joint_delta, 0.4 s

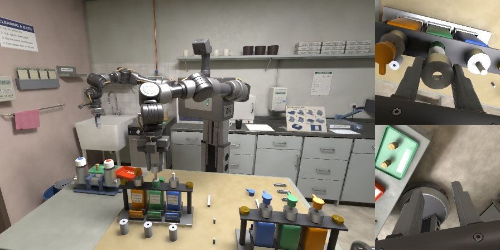R joints 113 44 -124 73 -78 21 131, 578 -469 253, 0 1 -100, -25 -97 -1, 38. L joints 100 -2 -137 30 -74 47 157, 694 206 222, -3 -1 -100, -56 83 0, 37. Torso joints 832. Base. Camera 1114 702 553, -75 -61 -25, -63 78 0

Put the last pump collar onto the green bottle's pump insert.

R500500500499500500499500 L489497500494506496503464 B500500500
